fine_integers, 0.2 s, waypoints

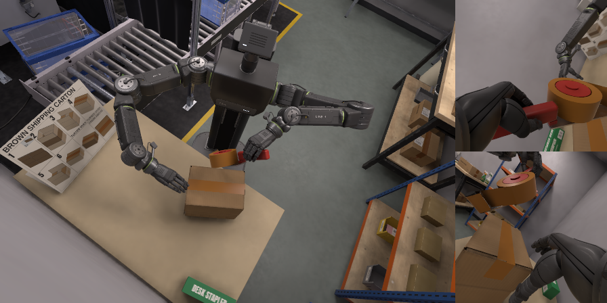R 553 -152 1018, 2 42 -91, 25 88 41, 81, tips 13 -11 103, 18 90 104, 3 90 105, -11 90 102, -23 86 86. L 448 80 1193, 50 -15 -85, -59 66 -46, 16, tips 12 -22 104, 14 -50 105, 2 -50 105, -10 -50 100, -23 -50 92. Base. Camera 899 -40 1972, -50 5 -87, -21 96 18
55254,-15163,101799,-3814,-30103,-6666,8060,1289,-1081,10275,1820,8980,10396,347,8969,10494,-1077,9050,10171,-2280,8602,8646,44829,8021,119349,-10398,24631,-4803,1574,1229,-2205,10446,1441,-5047,10459,228,-5030,10520,-967,-4996,9961,-2331,-5017,9166,0,0,0

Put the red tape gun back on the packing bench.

55270,-15606,102014,-3702,-30007,-6627,8011,1275,-1062,10281,1848,8921,10418,348,8974,10489,-1074,9051,10169,-2279,8563,8649,44774,143,116538,-12097,24942,-5044,21,1084,-6493,8050,1677,-3208,9611,350,-4064,10055,-896,-4187,9654,-2174,-4675,9078,-3,7,-2
